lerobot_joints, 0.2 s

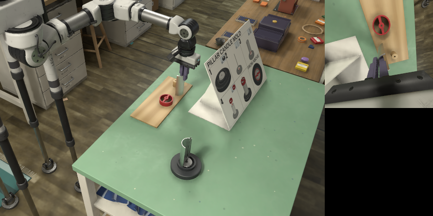R joints -87 96 92 85 84 89 94, 654 403 106, 0 0 -100, -100 4 0, 5. Torso joints 678. Camera 1141 -587 935, -37 63 -68, 84 53 3
{"j1.pos": -86.7, "j2.pos": 95.8, "j3.pos": 91.9, "j4.pos": 84.9, "j5.pos": 84.2, "j6.pos": 88.7, "j7.pos": 94.1, "grip.pos": 5, "t1.pos": 678.5}

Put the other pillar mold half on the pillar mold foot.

{"j1.pos": -86.7, "j2.pos": 95.8, "j3.pos": 91.8, "j4.pos": 84.9, "j5.pos": 84.2, "j6.pos": 88.7, "j7.pos": 94.1, "grip.pos": 0, "t1.pos": 678.5}
